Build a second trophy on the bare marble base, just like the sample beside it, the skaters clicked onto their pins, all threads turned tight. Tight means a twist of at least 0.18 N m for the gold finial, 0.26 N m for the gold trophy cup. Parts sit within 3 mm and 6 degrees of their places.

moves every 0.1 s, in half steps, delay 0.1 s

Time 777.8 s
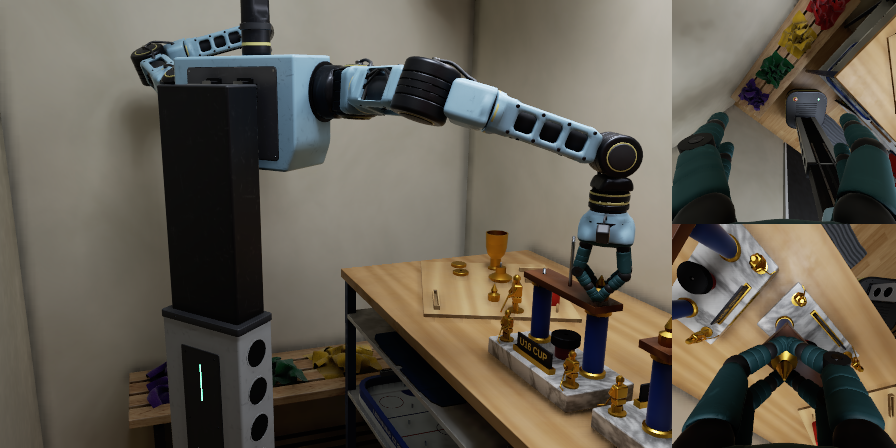C514 R605591492500600500416500553000t520499630i519507631m481504629r481497629e533512503 L448533694500600500585500447112t519566631i519434631m481434631r481566631e375499688

R496500499502650500500
R494502499502652500500
R494502499502652500500e504490501
R494500499500652500500
R494500499500652500500e502490502
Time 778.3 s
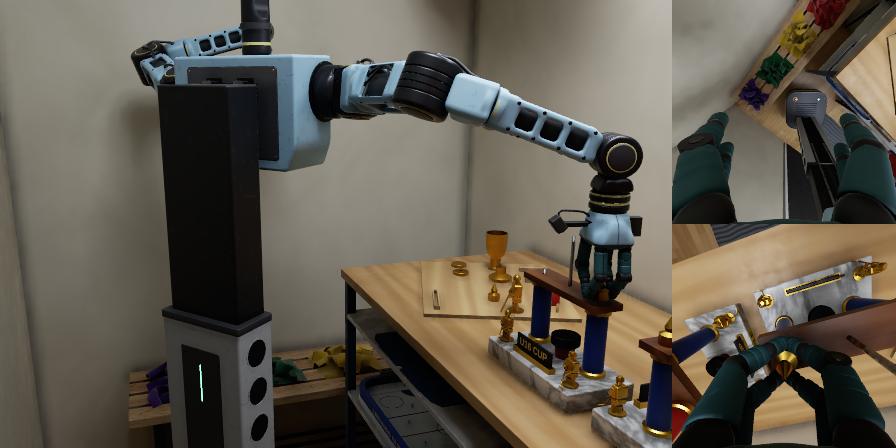C514 R605591492500600500519500598000t520498630i519508632m481504629r481498629e534510504 L448533694500600500585500447112t519566631i519434631m481434631r481566631e375499688

R494500499500650500500
R494500501502648500500
R494500501502626500500e507488503
R494500501502600500500m500482490
R496500501500562500500t499506496i500484491m500488494r500511494
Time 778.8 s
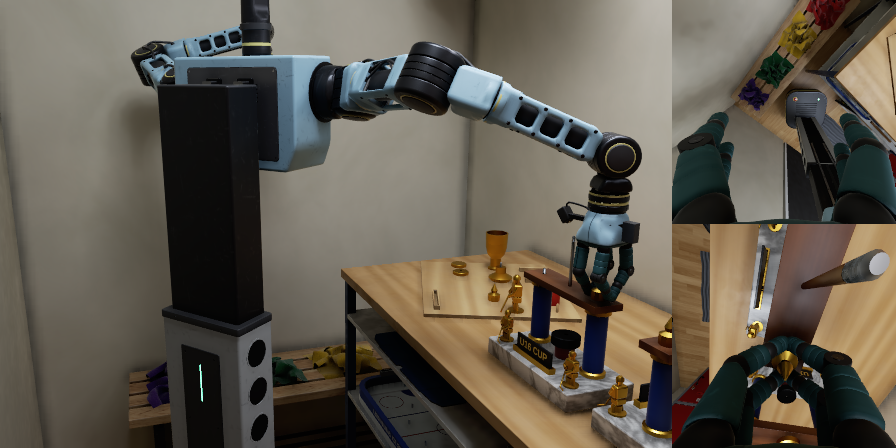C514 R605591492500600500592500540000t520498630i519508632m481504630r481498629e535507504 L448533694500600500585500447112t519566631i519434631m481434631r481566631e375499688

Rt499495500i500497497m500501499r500497499
Rt499487501i500506499m500510501r500488502
Rt499488501i500507500m500511501r500486502
Rt499491501i500508500m500512502r500485502
R496498501i500506501r500492501
